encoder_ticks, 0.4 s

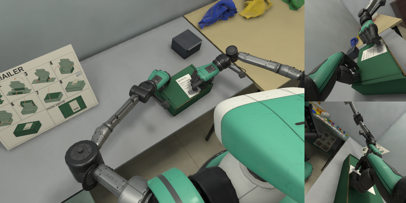R joints 60 60 -72 84 141 -66 -94, 457 -181 877, -3 44 -90, -5 90 44, 4, tips 17 32 105, 18 60 107, 6 43 73, -10 40 65, -21 39 59. L joints 76 33 -92 91 78 -16 -8, 541 -66 889, 23 -36 -91, -40 81 -42, 6, tips 15 -37 124, 21 -58 126, 4 -58 125, -12 -58 122, -28 -61 109. Torso joints 268. Base. Camera 14 300 1777, 45 -26 -85, -47 -88 2
2733,2730,1231,3007,3648,1301,975,4,17,32,105,18,60,107,6,43,73,-10,40,65,-21,39,59,2915,2425,999,3081,2934,1869,1955,6,15,-37,124,21,-58,126,4,-58,125,-12,-58,122,-28,-61,109,268,0,0,2048

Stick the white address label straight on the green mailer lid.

2734,2726,1231,2999,3648,1297,973,5,18,32,106,18,61,107,6,43,74,-10,40,65,-21,39,59,2908,2419,992,3068,2944,1874,1940,23,14,-20,126,21,-58,126,4,-58,125,-13,-58,122,-28,-61,109,268,0,0,2048
